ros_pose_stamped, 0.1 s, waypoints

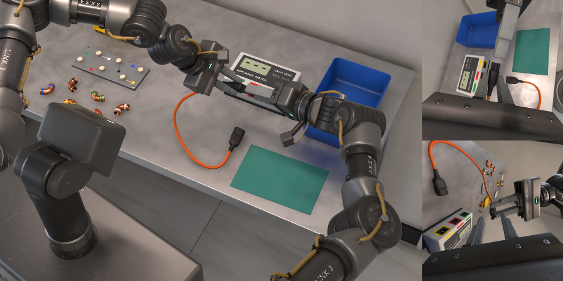R 654 100 187, -4 96 -27, -46 22 86, 34. L 648 159 178, 46 -42 -78, -88 -17 -43, 19. Camera -154 -491 1400, 43 40 -81, 62 -78 -5
right_pose: {position: {x: 0.6543, y: 0.0999, z: 0.1870}, orientation: {x: -0.199, y: 0.772, z: 0.590, w: 0.125}}
right_gripper: {position: 0.0342}
left_pose: {position: {x: 0.6481, y: 0.1587, z: 0.1784}, orientation: {x: -0.690, y: 0.644, z: -0.330, w: 0.007}}
left_gripper: {position: 0.0192}

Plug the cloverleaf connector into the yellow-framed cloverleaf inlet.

right_pose: {position: {x: 0.6533, y: 0.1226, z: 0.1826}, orientation: {x: -0.200, y: 0.772, z: 0.591, w: 0.123}}
left_pose: {position: {x: 0.6481, y: 0.1587, z: 0.1779}, orientation: {x: -0.691, y: 0.644, z: -0.329, w: 0.007}}
left_gripper: {position: 0.0003}
